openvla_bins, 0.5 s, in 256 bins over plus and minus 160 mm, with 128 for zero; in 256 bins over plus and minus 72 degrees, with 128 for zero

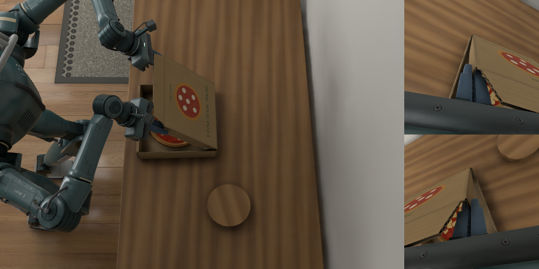R -112 -14 1511, 65 29 71, -13 95 -27, 2. L -116 -221 1599, 65 28 71, 15 87 -48, 2. Base. Camera 1586, 0 -40 -92

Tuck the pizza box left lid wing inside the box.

102 144 163 129 153 117 0 101 143 163 129 153 117 0 128 128 128
